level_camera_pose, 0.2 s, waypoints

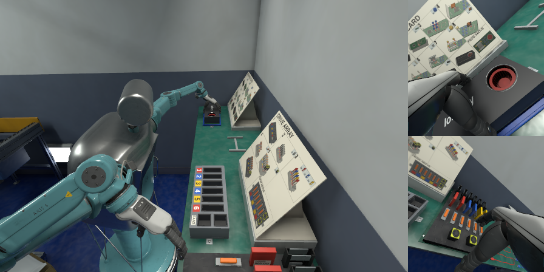R -115 461 285, 0 100 0, 93 0 -38, 96, tips 15 -12 123, 21 106 124, 4 106 125. L 40 652 1435, -3 100 -4, -100 -3 3, 96, tips 15 11 123, 22 -113 120, 4 -110 126. Base. Camera 701, -1 52 86, 100 3 0
R471615321500600500593500462096t500500500i500500500m500500500 L510663609497600496400497503096t500500500i500500500m500500500 B500500500

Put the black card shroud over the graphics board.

R472615322500600500593500462096 L510667609498600497400498503092t501474502i499524507m500517501
